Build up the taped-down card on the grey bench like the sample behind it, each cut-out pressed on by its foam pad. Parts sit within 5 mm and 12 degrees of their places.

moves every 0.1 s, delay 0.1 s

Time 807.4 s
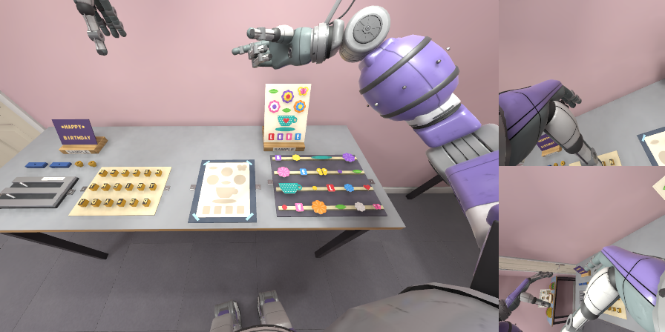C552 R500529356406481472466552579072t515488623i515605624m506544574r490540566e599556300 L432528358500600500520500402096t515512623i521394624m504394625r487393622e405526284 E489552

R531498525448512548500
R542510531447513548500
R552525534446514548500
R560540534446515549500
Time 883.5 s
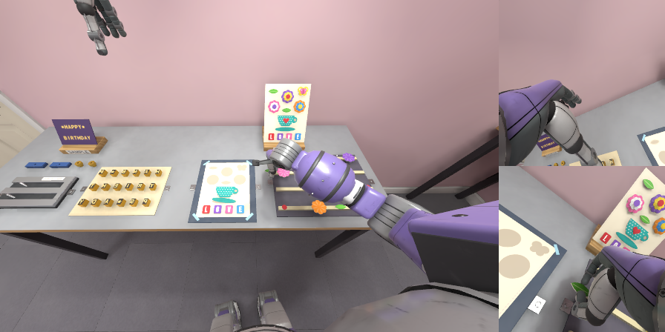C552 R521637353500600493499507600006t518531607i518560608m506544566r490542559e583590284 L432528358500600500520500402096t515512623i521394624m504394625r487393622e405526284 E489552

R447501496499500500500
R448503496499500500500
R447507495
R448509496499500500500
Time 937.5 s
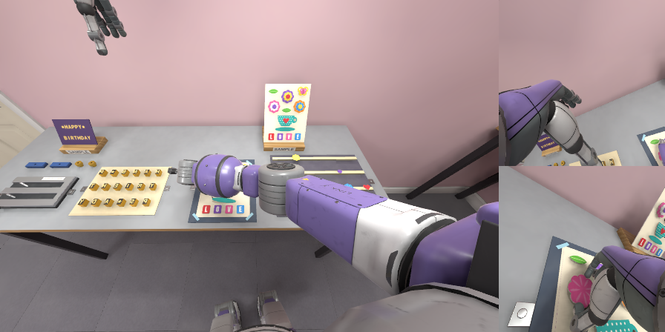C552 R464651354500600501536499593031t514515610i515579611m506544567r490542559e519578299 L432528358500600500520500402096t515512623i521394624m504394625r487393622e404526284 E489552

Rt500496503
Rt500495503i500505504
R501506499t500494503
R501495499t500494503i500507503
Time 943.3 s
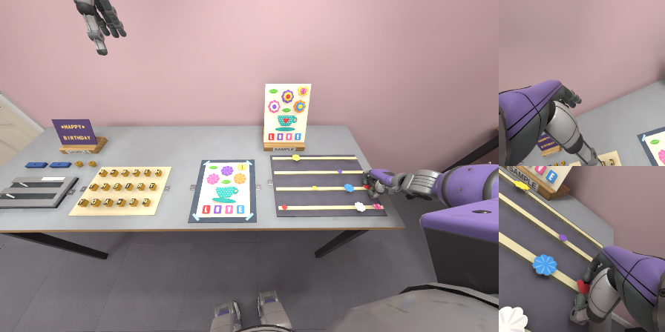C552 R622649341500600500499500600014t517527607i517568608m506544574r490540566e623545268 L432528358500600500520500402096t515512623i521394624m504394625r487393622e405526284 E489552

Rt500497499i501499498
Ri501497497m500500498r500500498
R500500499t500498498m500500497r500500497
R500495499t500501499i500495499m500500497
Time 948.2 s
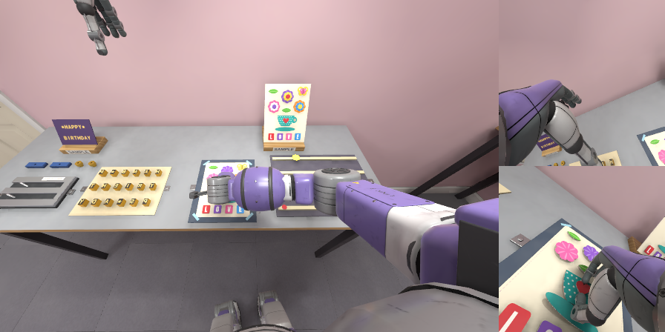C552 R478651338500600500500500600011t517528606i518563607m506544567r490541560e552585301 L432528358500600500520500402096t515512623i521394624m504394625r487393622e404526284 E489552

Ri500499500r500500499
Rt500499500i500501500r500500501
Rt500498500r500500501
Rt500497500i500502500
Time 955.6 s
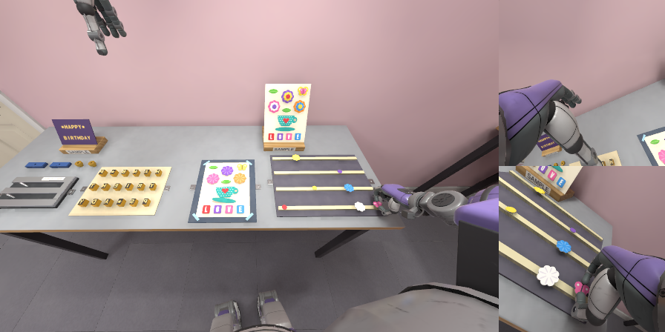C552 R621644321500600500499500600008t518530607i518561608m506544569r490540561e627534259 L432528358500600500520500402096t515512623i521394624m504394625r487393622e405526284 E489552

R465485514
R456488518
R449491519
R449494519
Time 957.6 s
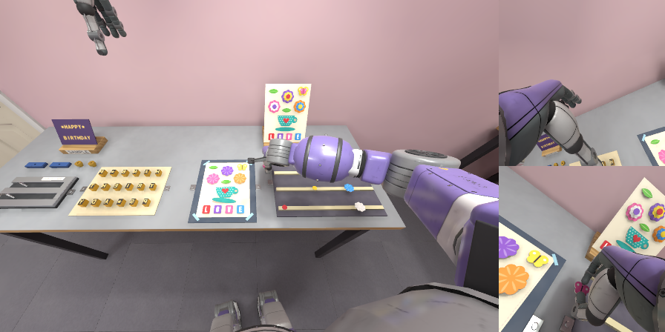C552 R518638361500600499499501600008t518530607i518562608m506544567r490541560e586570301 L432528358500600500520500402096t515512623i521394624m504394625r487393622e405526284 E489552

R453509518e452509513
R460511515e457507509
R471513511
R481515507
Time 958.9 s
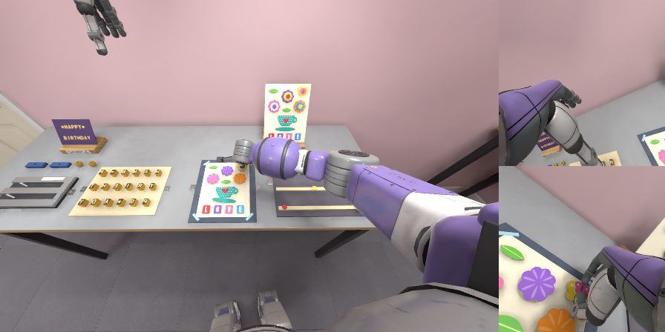C552 R495647369500600500499500600008t518530607i518562608m506544567r490541560e557577307 L432528358500600500520500402096t515512623i521394624m504394625r487393622e405526284 E489552

R501506500
R501505500
R500504500
hold
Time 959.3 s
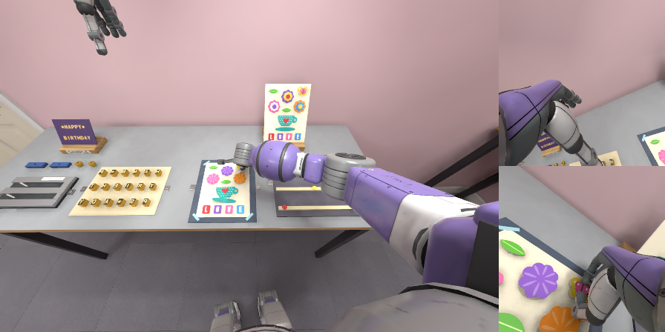C552 R495650369500600500499500600008t518530607i518562608m506544567r490541560e556578306 L432528358500600500520500402096t515512623i521394624m504394625r487393622e405526284 E489552

hold
Rt500502499i500498499
Rt500500501i500499500
Rt500499500i500501500
Rt500498500i500502500
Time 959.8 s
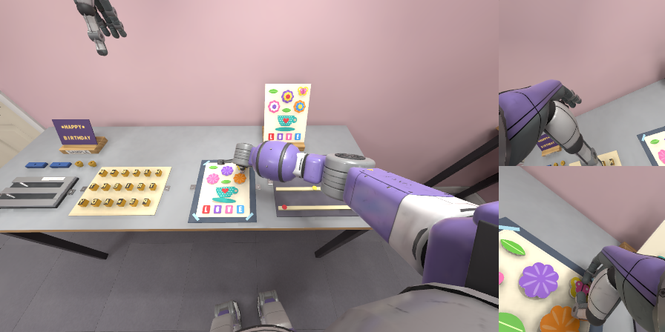C552 R495651370500600500499500600008t517530607i518562608m506544567r490541560e556578307 L432529358500600500520500402096t515512623i521394624m504394625r487393622e404526284 E489552

Rt500497501i500503500
Rt500496501i499503500
Rt500495500i499506500m500500503r500499502
Rt500495500m500500505r500499504
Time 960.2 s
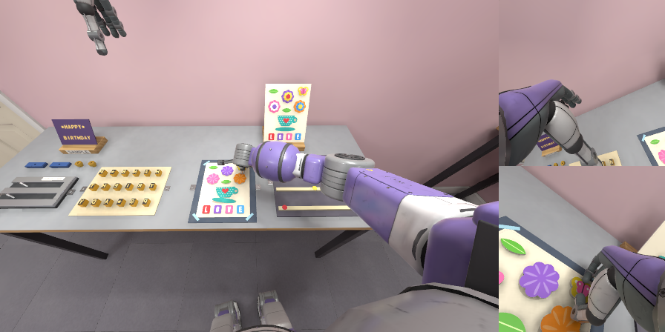C552 R495651369500600500499500600012t517527607i518565608m506544567r490541560e556578306 L432528358500600500520500402096t515512623i521394624m504394625r487393622e405526284 E489552

Rt499496500i499505501m500500506r500499505
Rt499499500i499503501r500500504
Rt500502500i500501501m500500503r500500503
Rt500504499i500497499m500500501r500500501
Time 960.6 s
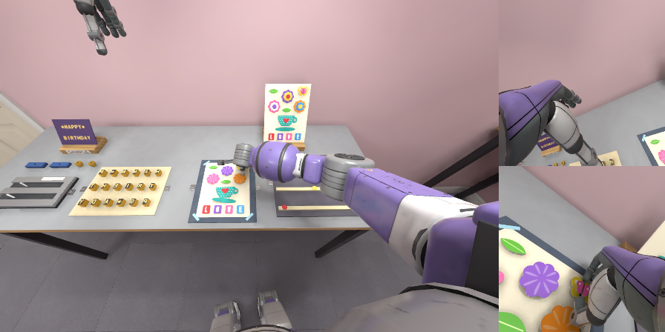C552 R495651369500600500499500600019t517523607i517570608m506543573r490540565e556578306 L432528358500600500520500402096t515512623i521394624m504394625r487393622e405526284 E489552

R500500500t501507498i502492497m500500497r500500498
Rt501510497i502490496r500500497
Rr500500497
R500498500t500505498i500495498m500499500r500500499
R500494500t499500500i499500500m500500502r500500502
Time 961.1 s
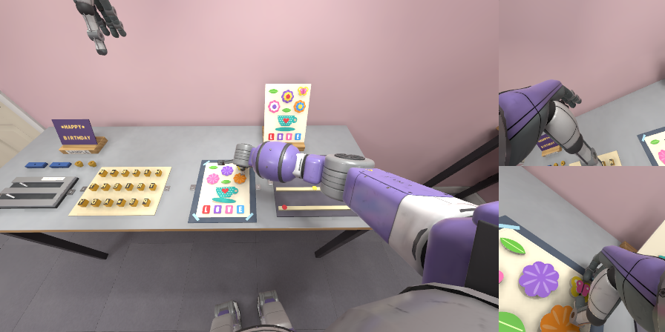C552 R495651369500600500499500600018t517524607i517569608m506543571r490540563e556578306 L432528358500600500520500402096t515512623i521394624m504394625r487393622e405526284 E489552

R503488499t500499500i500501500
R508482498t500498500i500502500
R516479496t500497500i500503500
R526480493t499493500i499508499m500500501r500500501e533489500
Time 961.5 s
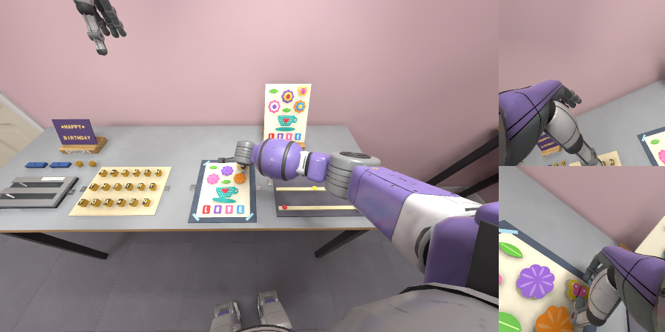C552 R496647369500600500499500600019t517523607i517570608m506543572r490540565e559577307 L432528358500600500520500402096t515512623i521394624m504394625r487393622e405526284 E489552

R537483490e542488496
R545486488m500500501e548488491
R551490487m500500501e550488486
R554493486e550487482
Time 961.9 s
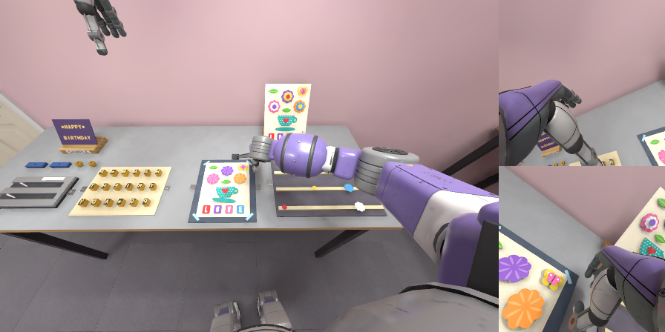C552 R508640366500600501499499600029t516517607i516577607m506543573r490540565e576572305 L432528358500600500520500402096t515512623i521394624m504394625r487393622e405526284 E489552

R553496486e546486479
R552499486e542485477
R552500487e539483476
R552501487e537481475
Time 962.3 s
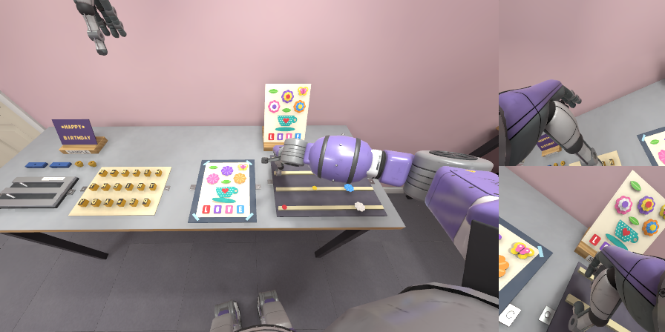C552 R533637359500600500499500600030t516516607i516578607m506543574r490540566e596567297 L432528358500600500520500402096t515512623i521394624m504394625r487393622e405526284 E489552

R553501486
R554500486
R553500486
R554500486
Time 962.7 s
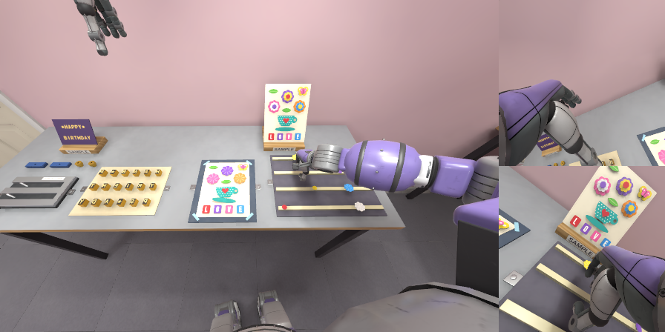C552 R555637354500600500499500600030t516516607i516578607m506543574r490540566e610558286 L432529358500600500520500402096t515512623i521394624m504394625r487393622e405526284 E489552

R552501487
R553502486
R553504486
R553506486
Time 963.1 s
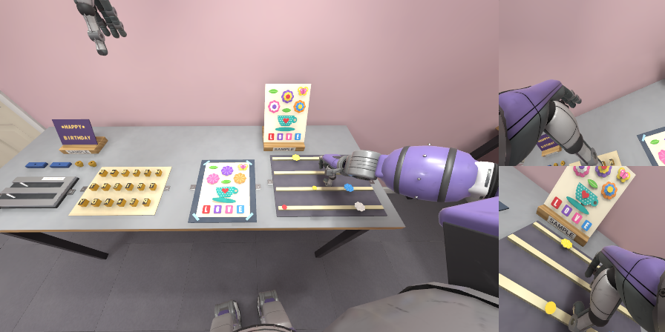C552 R578637348500600500499500600030t516516607i516578607m506543574r490540566e620549275 L432529358500600500520500402096t515512623i521394624m504394625r487393622e405526284 E489552

R550508487
R541510489
R531512492
R520513495
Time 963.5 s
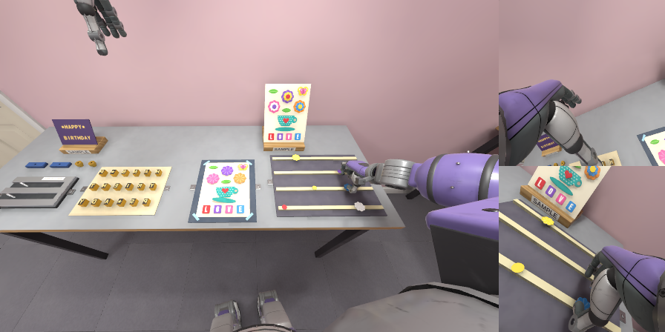C552 R598641343500600500499500600030t516516607i516578607m506543574r490540566e624542268 L432529358500600500520500402096t515512623i521394624m504394625r487393622e404526284 E489552

R511511497500500500500
R504505499
hold
hold
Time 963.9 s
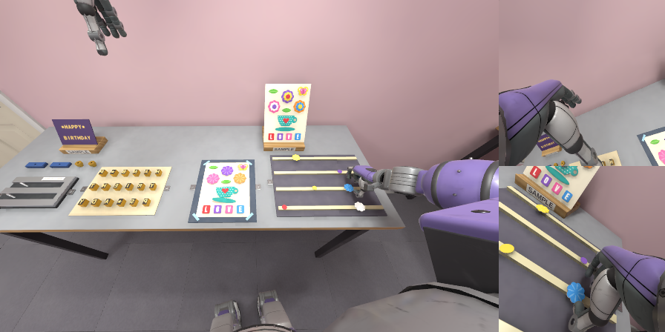C552 R604645341500600500499500600030t516516607i516578607m506543574r490540566e624543268 L432529358500600500520500402096t515512623i521394624m504394625r487393622e405526284 E489552

R499507500
R498513499
R498513499
R500508500
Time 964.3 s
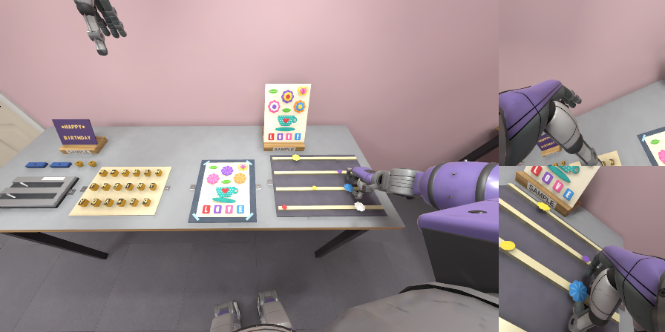C552 R604647341500600500499500600030t516516607i516578607m506543574r490540566e623545268 L432529358500600500520500402096t515512623i521394624m504394625r487393622e405526284 E489552

R500504500
hold
R500500500
hold
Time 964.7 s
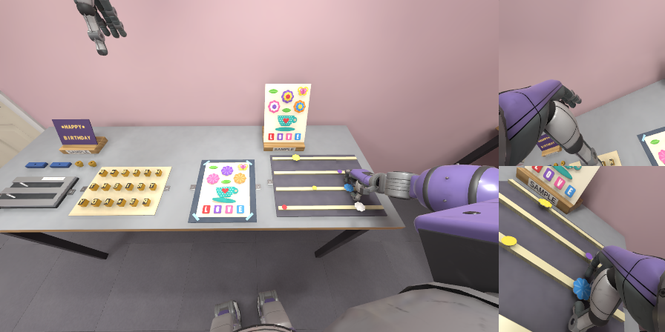C552 R604649341500600500499500600030t516516607i516578607m506543574r490540566e623547269 L432529358500600500520500402096t515512623i521394624m504394625r487393622e405526284 E489552

Rt500502499i500497500
Rt501508499i501492500
Rt501512500i501488501
Rt501511500i501489500
Rt501507500i500501500
Rt500497499i501498499
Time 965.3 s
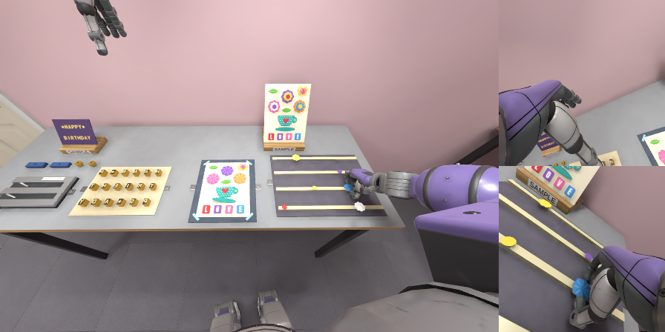C552 R604649341500600500499500600019t516523607i517570609m506543574r490540566e623547269 L432529358500600500520500402096t515512623i521394624m504394625r487393622e405526284 E489552

Rt500498498i501497498m500500497r500500497
R500498501
R499493500t500501499i500495499m500500497r500500497
R495486500m500500497r500500497
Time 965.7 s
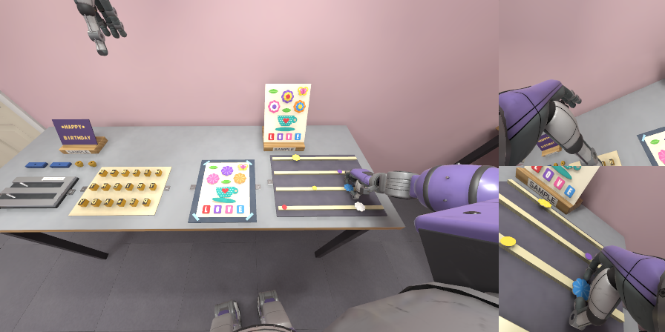C552 R604649341500600500499500600020t516522606i517570607m506543573r490540564e623546269 L432529358500600500520500402096t515512623i521394624m504394625r487393622e405526284 E489552

R489482501t500502500i500497500m500500497
R479482502m500500497r500501498
R469484504
R458487505
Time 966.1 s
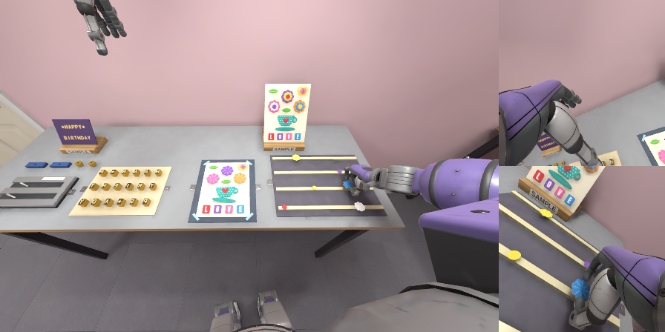C552 R601643341500600500499500600020t517522607i517569608m506543569r490540561e624543268 L432528358500600500520500402096t515512623i521394624m504394625r487393622e405526284 E489552

R449489506
R446492507e491514517
R445495507e488517521
R446497507
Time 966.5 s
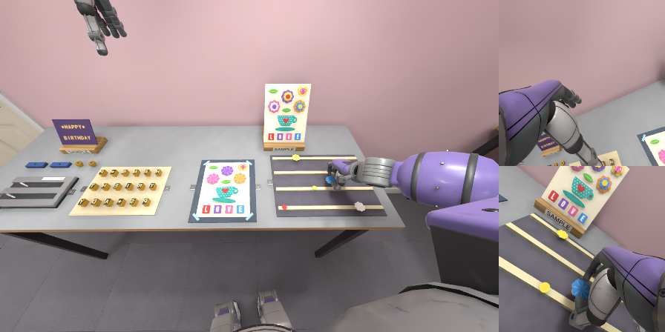C552 R579638343500600500499500600020t517522607i517569608m506543567r490541560e621547272 L432529358500600500520500402096t515512623i521394624m504394625r487393622e405526284 E489552

R446500506
R446500506
R446500506
R446500507e471523526
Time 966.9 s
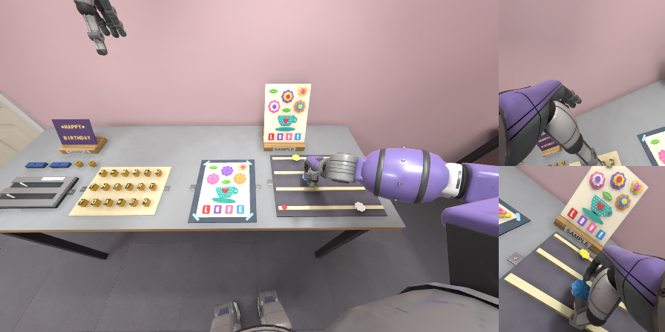C552 R559637346500600500499500600020t517522607i517569608m506543567r490541560e614557282 L432528358500600500520500402096t515512623i521394624m504394625r487393622e405526284 E489552

R445500507e467522527
R446500507e464521525
R445501506e461521523
R445501506e458520522
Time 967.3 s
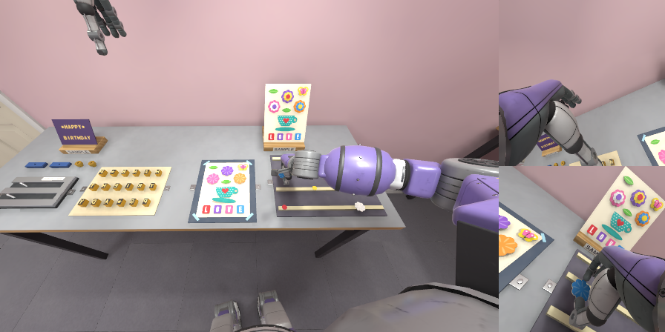C552 R534637349500600500499500600020t517522607i517569608m506543567r490541560e600567293 L432529358500600500520500402096t515512623i521394624m504394625r487393622e405526284 E489552

R445503506e456518520
R445505506e453517517
R447507507e453514514
R455511505
